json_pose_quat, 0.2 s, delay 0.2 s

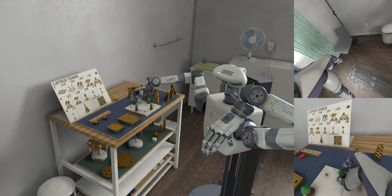R 389 -654 52, 54 46 -70, 65 -76 0, 13, tips 15 28 124, 15 67 125, 7 45 63, -10 43 56, -22 41 51. L 406 363 299, 0 0 -100, -100 0 0, 96, tips 15 12 123, 21 -106 124, 4 -106 125, -13 -107 122, -28 -104 102. Base. Camera 914 955 806, -33 -86 -40, -93 36 1
{"right": {"position": [0.389, -0.654, 0.052], "rotation": [0.133, -0.867, -0.317, -0.361], "gripper": 0.013, "thumb": [0.015, 0.028, 0.124], "index": [0.015, 0.067, 0.125], "middle": [0.007, 0.045, 0.063], "ring": [-0.010, 0.043, 0.056], "little": [-0.022, 0.041, 0.051]}, "left": {"position": [0.406, 0.363, 0.299], "rotation": [0.000, 0.707, -0.707, 0.000], "gripper": 0.096, "thumb": [0.015, 0.012, 0.123], "index": [0.021, -0.106, 0.124], "middle": [0.004, -0.106, 0.125], "ring": [-0.013, -0.107, 0.122], "little": [-0.028, -0.104, 0.102]}, "base": [0.000, 0.000, 0.000]}

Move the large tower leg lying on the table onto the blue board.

{"right": {"position": [0.379, -0.663, 0.089], "rotation": [0.131, -0.866, -0.318, -0.364], "gripper": 0.019, "thumb": [0.015, 0.023, 0.125], "index": [0.015, 0.070, 0.126], "middle": [0.007, 0.044, 0.073], "ring": [-0.010, 0.039, 0.063], "little": [-0.021, 0.040, 0.058]}, "left": {"position": [0.405, 0.363, 0.299]}}
